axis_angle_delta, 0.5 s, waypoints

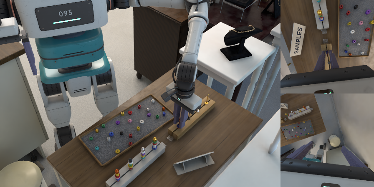R 426 -200 384, 0 0 -100, 0 -100 0, 128. L 506 329 59, 0 0 -100, -89 -45 0, 18. Camera 1153 -35 966, -66 21 -72, 30 95 0

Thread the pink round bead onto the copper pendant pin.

right position: 0.0 0.1 0.0
left position: -2.1 -3.3 4.8; rotation: -0.01 -0.02 1.00 13.2; gripper: 2.5
